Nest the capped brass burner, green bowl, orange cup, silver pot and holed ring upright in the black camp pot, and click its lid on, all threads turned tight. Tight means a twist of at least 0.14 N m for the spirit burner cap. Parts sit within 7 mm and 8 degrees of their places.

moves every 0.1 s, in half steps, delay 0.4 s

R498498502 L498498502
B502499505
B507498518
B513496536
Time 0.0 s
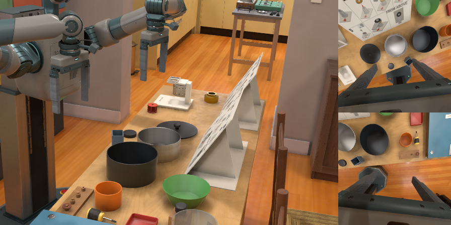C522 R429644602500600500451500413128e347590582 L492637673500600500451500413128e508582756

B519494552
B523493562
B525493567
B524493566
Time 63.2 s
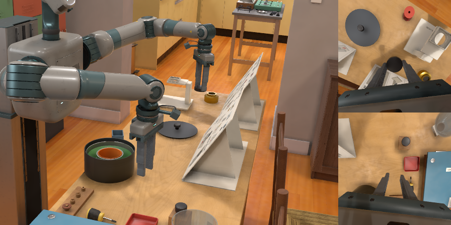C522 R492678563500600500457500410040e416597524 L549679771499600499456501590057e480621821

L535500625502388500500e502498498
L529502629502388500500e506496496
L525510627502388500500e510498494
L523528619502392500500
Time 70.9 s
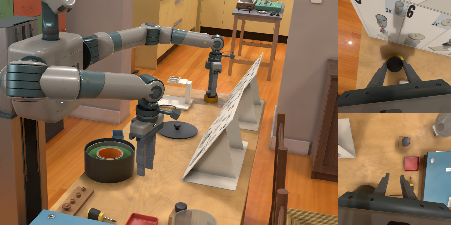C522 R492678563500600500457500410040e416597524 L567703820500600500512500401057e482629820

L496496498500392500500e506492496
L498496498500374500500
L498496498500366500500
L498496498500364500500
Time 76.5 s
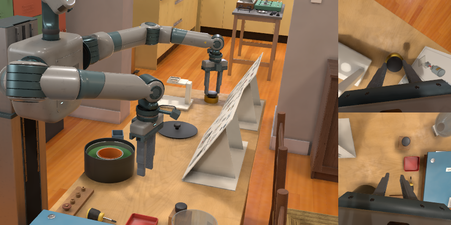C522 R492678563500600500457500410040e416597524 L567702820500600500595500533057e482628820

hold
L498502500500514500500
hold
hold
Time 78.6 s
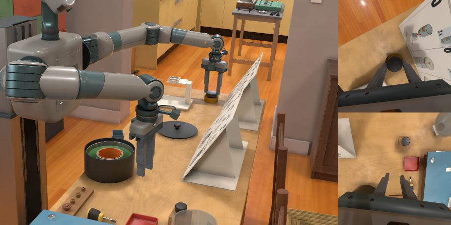C522 R492678563500600500457500410040e417597524 L567703820500600500583500445057e482629820

L500500502500498500500
hold
hold
hold
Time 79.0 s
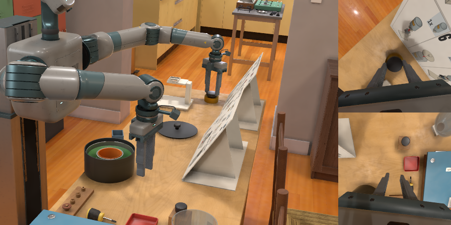C522 R492678563500600500457500410040e417597524 L567703820500600500569500428057e482629820

hold
L496478500
L496450500500504500500
L498408496500508500500
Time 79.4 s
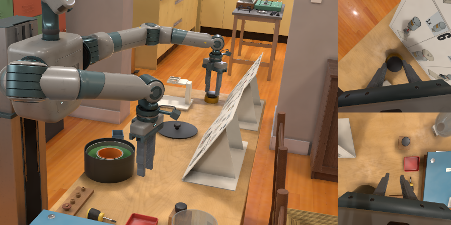C522 R492678563500600500457500410040e416597524 L568703820500600499569499428057e482629820

L494378488500512500500
L485370462500516500500
L476382435500518500500
L465408403500520500500
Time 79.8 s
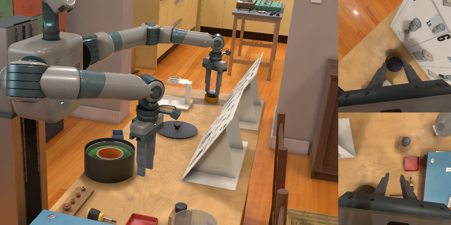C522 R492678563500600500457500410040e416597524 L568701820500600500570500428057e482629820

L459432381500520500500
L452456367500520500500e496484502
L450470359500520502500
L448480355500518502500
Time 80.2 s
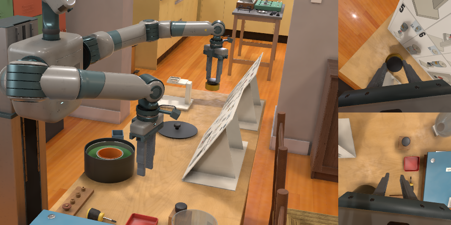C522 R492678563500600500457500410040e416597524 L566682816500600499564499423057e481624820

L446486353498518502500
L446492353498516502500
L446496351498516502500
L448498351498516500500
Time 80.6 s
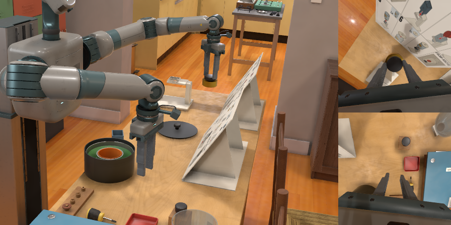C522 R492678563500600500457500410040e416597524 L560673797501600500555500417057e479622821

L448500351498516500500e541480465
L448500351498516500500
L448500351498516502500
L446498351498516502500
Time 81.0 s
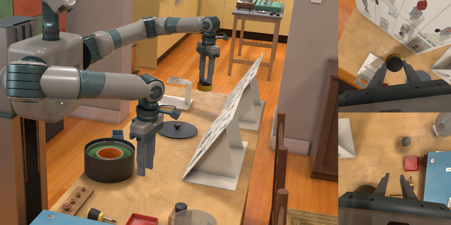C522 R492678563500600500457500410040e416597524 L552672774501600501547500412057e482621820

L444500353498516502500
L440500356498516502500
L438500358498516500500e562474426
L432498360498516502500e564474418
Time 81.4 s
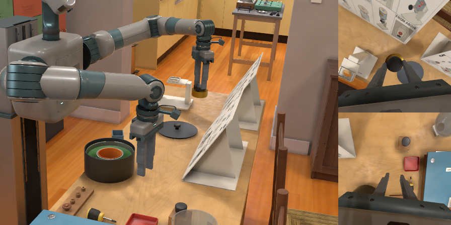C522 R492678563500600500457500410040e416597524 L544672751501600501539500408057e488618814

L428498362500516500500e564470410
L424498364500516502500e563474404
L422500366500516500500e561472396
L419500370498514502500e557476394
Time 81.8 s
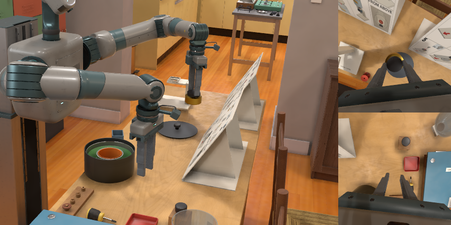C522 R492678563500600500457500410040e416597524 L536672728501600500531500405057e497615804

L415500372498514500500e553474389
L409498376498514502500e549474383
L407498378498514500500e545474375
L405498378498514502500e541476369
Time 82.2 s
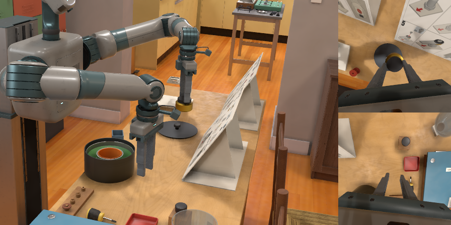C522 R492678563500600500457500410040e416597524 L525672707501600501522501403057e507610789

L403498381498512500500e532472361
L403500381498512502500
L403498383500514500500
L403498383500514502500
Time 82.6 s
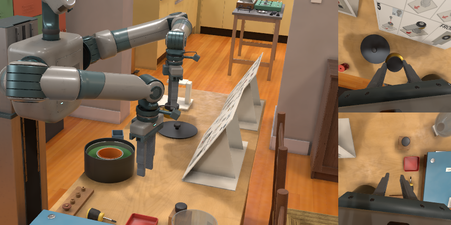C522 R492678563500600500457500410040e416597524 L511672687501600501515501401057e515605771

L403498383500514500500e502478342
L403498383498512500500e494482346
L403498383498512500500e484482346
L403498383498512500500e476488347
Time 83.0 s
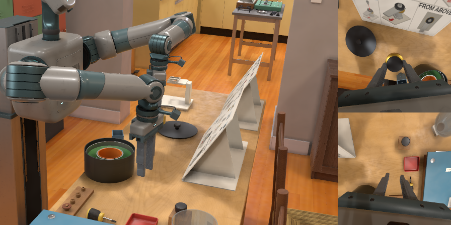C522 R492679563500600500457500410040e416597524 L496672668501600500508500400057e520601748

L403500385498514500500e468492349
L405502384498514500500e460496353
L409504390498514500500e456502363
L426510412e461508391
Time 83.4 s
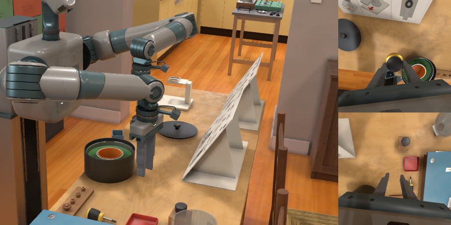C522 R492678562500600500457500410040e416597524 L481672649501600501501501400057e519597723

L446516439498506500500e472514423
L471520467e487516458
L486518486e497516480
Le502510494
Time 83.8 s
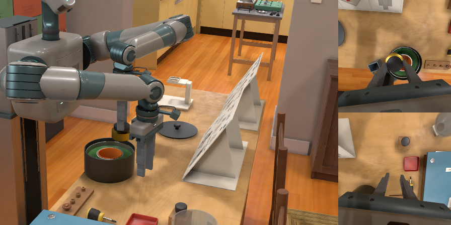C522 R492679562500600500457500410040e416597524 L466673630501600501493501400057e513595699

hold
L498500502500502500500
hold
hold
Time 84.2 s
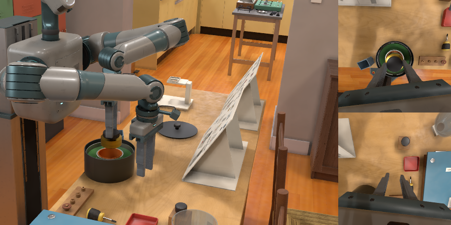C522 R492679562500600500457500410040e416597524 L459676622501600500491500400057e509597689

hold
L498506504
L496514504
L494528506
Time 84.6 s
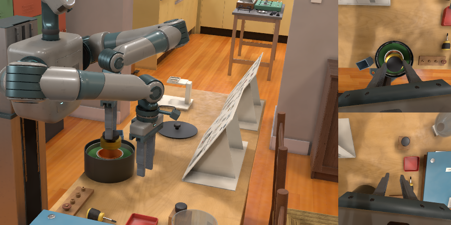C522 R492679562500600500457500410040e416597524 L459677621500600500490500400057e509598688

L494540506
L496550506
L496556506
L498556504
L498554504
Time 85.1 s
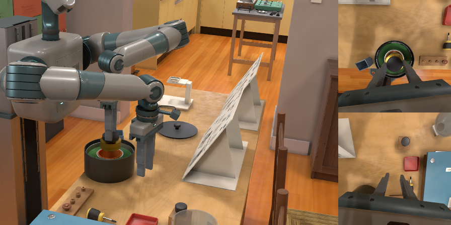C522 R492679562500600500457500410040e416597524 L459679622500600500490500401057e510599688

L498544502
L498534502
L498520502
hold
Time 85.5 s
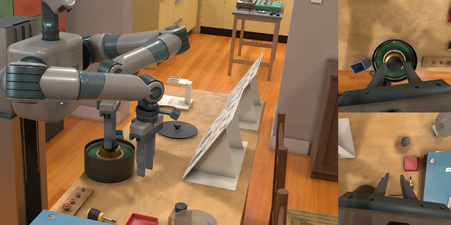C522 R492679562500600500457500410040e416597524 L458687622500600500490500401057e511604687

hold
hold
hold
hold
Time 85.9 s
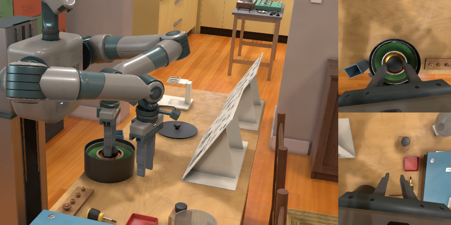C522 R492679562500600500457500410040e416597524 L458694622500600500490500401057e511608685

hold
L500500506
hold
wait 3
L500498502500500502510
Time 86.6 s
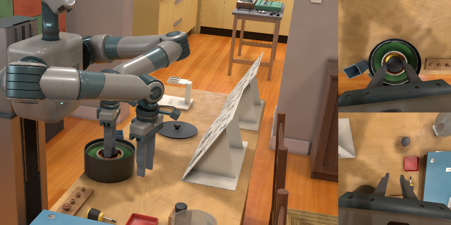C522 R492679562500600500457500410040e416597524 L458695622500600500490500401057e511609685

L500498502500500502509
hold
hold
L498488502
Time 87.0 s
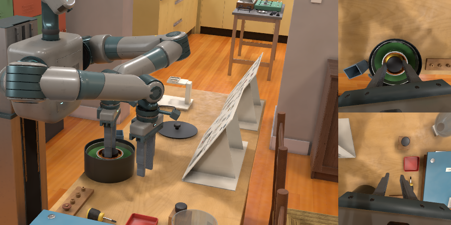C522 R492679562500600500457500410040e416597524 L458695623500600500490500401062e511609686

L498466504
L504442514e499460520
L519426534
L536428561500500500497
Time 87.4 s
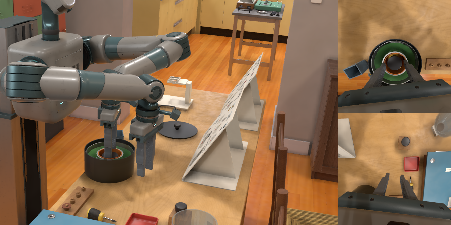C522 R492679562500600500457500410040e416597524 L458695623499600500490500401066e512609686

L554448591
L569470612
L575488624
L577496628e534506651
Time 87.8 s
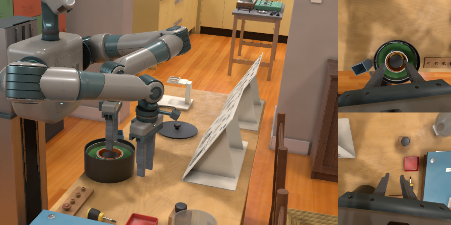C522 R492679562500600500457500410040e416597524 L460686625500600500490500401066e512604689

L577498628
L577498628500500500497
L577498628
L577500630e496518666
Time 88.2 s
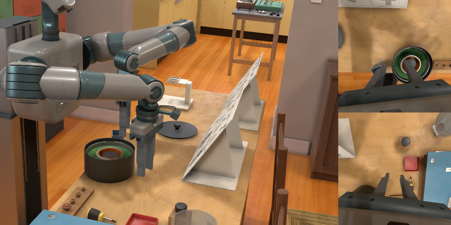C522 R492679563500600500457500410040e416597524 L471681642499600500490500401063e518601708

L577500630
L577500630
L577500628
L577500630e458528653
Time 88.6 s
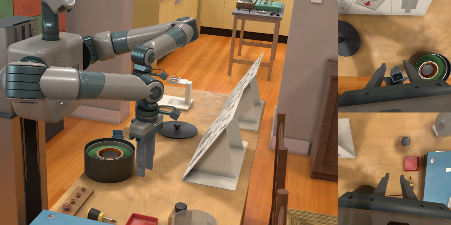C522 R492679562500600500457501410040e416597524 L484681662499600499490499401063e522603734

L577500628e450526645
L579500628502500498497e444526638
L577504628e439532630
L577516626e439538616
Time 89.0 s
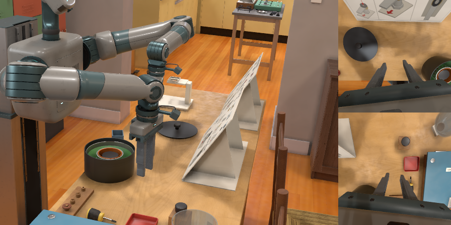C522 R492679563500600500457500410040e416597524 L496682682499600499490499401060e519607761

L573534620e441544604
L563556606e448548585
L550580583e464550557
L534584557
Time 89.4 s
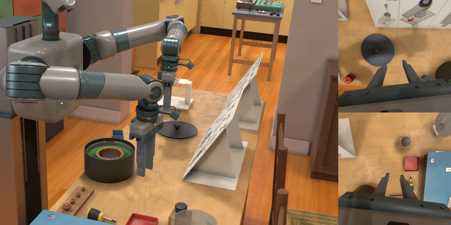C522 R492678563500600500457500410040e416597524 L509682702499600499490499401057e510611785

L517562530
hold
hold
hold
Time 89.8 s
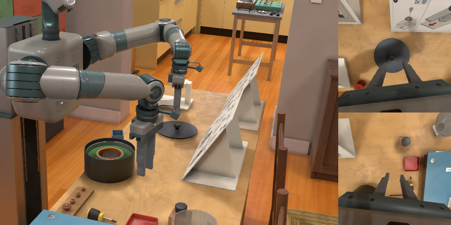C522 R492678563500600500457500410040e416597524 L519691718499600499490499401057e501619800

hold
hold
hold
L498498498
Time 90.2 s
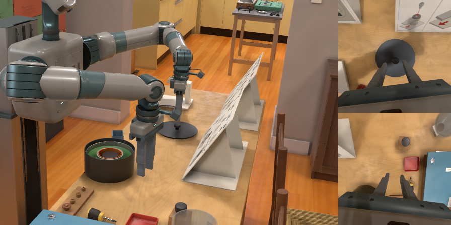C522 R492678563500600500457500410040e416597524 L521697720499600500490500401057e500623803

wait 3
L498512498
L498528496
L498550494
L498564496
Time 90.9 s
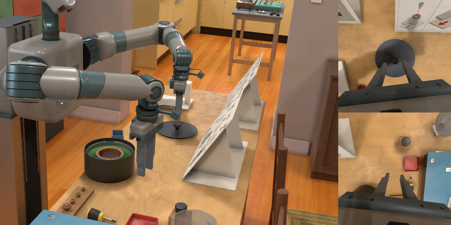C522 R492678563500600500457500410040e416597524 L521697720500600500490500401057e500623802

L498562496
L498550498
L498528500
L498514500500498498500
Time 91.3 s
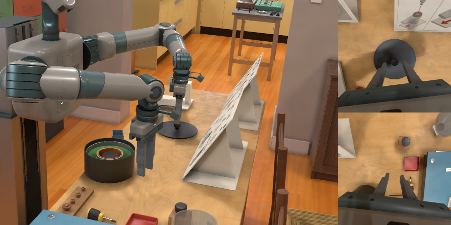C522 R492678563500600500457500410040e416597524 L521702719500600500490500401057e501624802

hold
hold
L498498500500500500500
L498498500500500500460
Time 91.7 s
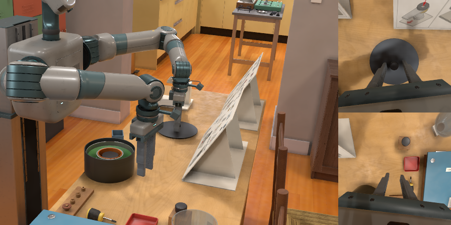C522 R492678563500600500457500410040e416597524 L521710719499600500490500401057e502628801

L498498502500500500460
L498498502500500500464
hold
hold
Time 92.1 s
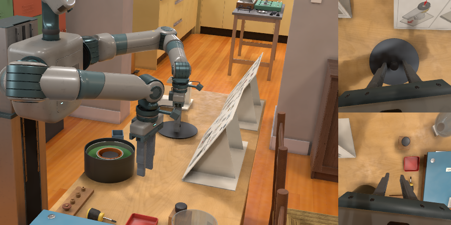C522 R492678563500600500457500410040e416597524 L521710719500600500491500400051e502629801

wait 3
L498474500
L498448500
L498410498e498458498
L494384492e498444498
L481376474e509440480
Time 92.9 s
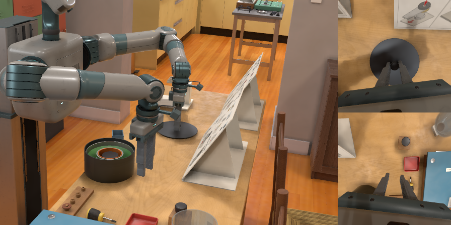C522 R492678563500600500457500410040e416597524 L521710719500600500490500400029e502629801

L467382451e523442461
L450406423e540444435
L435430404e552448411
L427452390e557450396
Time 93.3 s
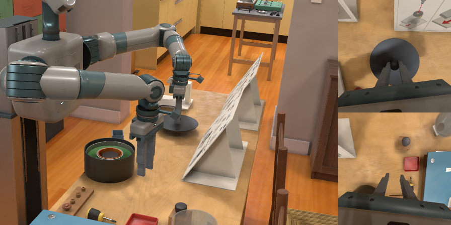C522 R492678563500600500457500410040e416597524 L521700719500600500491500400029e501624801

L421466382e559456382
L419476380e557460372
L417482378e552462363
L419488378e546466353
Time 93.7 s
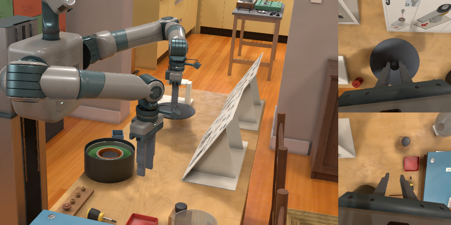C522 R492678563500600500457500410040e416597524 L515683709500600500491500400029e506614793

L419490378e540472349
L419494378e532474345
L419496378e522478341
L419496378e512476340
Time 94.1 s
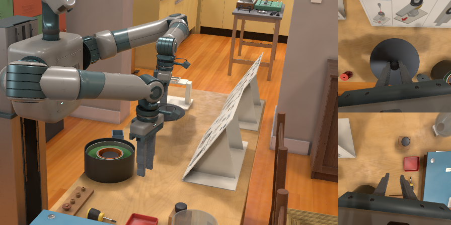C522 R492678563500600500457500410040e416597524 L502679690500600501491501400029e515607774

L417496376
L417494378
L417496378
L419496380
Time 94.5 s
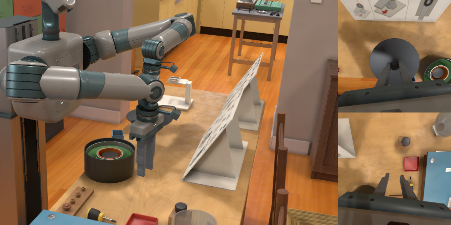C522 R492678563500600500457500410040e416597524 L490678671500600501491501400029e520602749

L421498384e468492355
L433500404e469496381
L450504427e474498413
L469510457
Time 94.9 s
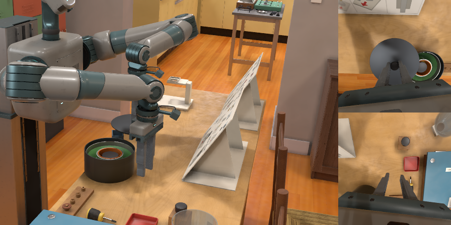C522 R492679562500600500457500410040e416597524 L477678651500600501491501400029e520598722

L485512480
hold
hold
hold
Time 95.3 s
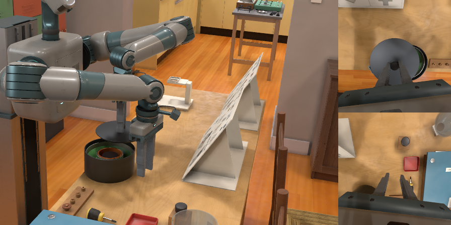C522 R492679562500600500457500410040e416597524 L466678634500600501491501400029e515597702

hold
hold
hold
L498498504
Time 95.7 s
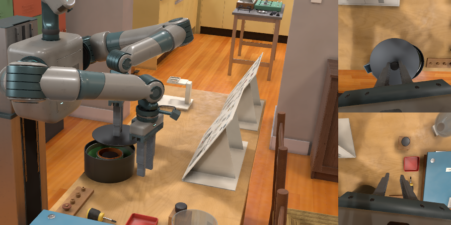C522 R492679563500600500457500410040e416597524 L464680631500600500491500400029e514598699

L498498506
hold
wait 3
L492502490
L483506478
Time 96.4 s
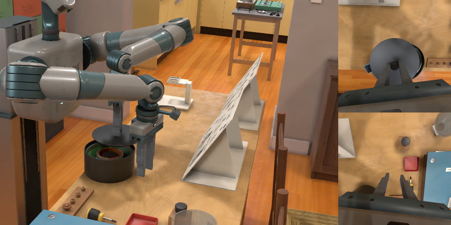C522 R492679562500600500457500410040e416597524 L464680632500600500490500400029e514598699

L473512461
L467518451
L471524457
L477528469
L488526484
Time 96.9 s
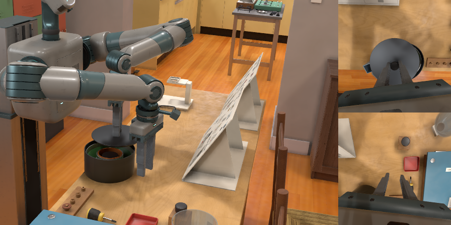C522 R492678563500600500457500410040e416597524 L463680631500600500491500400029e513598697

L494524494
L498520500
L498516502
L498510502
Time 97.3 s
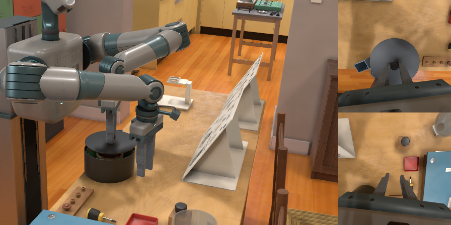C522 R492679562500600500457500410040e416597524 L459684623500600501490501400029e510601688

hold
hold
hold
L500500504
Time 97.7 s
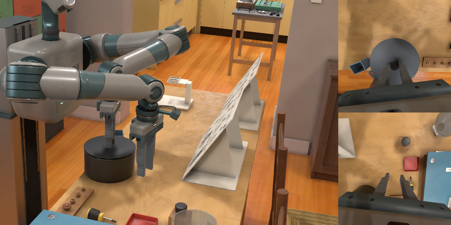C522 R492679563500600500457500410040e416597524 L458688622500600500491500400029e510604687

L500504504
L500508504
L498512504
L498516504
L498520504
hold
L498520504
